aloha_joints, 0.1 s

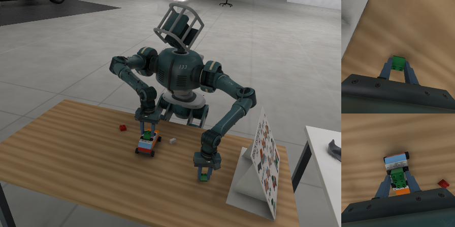R joints 103 -1 -104 66 108 -82 52, 502 57 111, 0 1 -100, 21 -98 -1, 41. L joints 99 48 -118 70 -76 72 46, 550 376 18, 0 -1 -100, 46 -89 1, 31. Torso joints 231. Base. Camera 1407 548 828, -80 -33 -50, -42 90 7
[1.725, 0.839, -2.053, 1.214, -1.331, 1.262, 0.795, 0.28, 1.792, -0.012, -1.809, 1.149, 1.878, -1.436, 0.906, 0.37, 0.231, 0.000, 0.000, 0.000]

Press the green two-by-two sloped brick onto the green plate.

[1.725, 0.839, -2.053, 1.214, -1.332, 1.261, 0.795, 0.00, 1.792, -0.012, -1.809, 1.149, 1.878, -1.435, 0.906, 0.37, 0.231, 0.000, 0.000, 0.000]
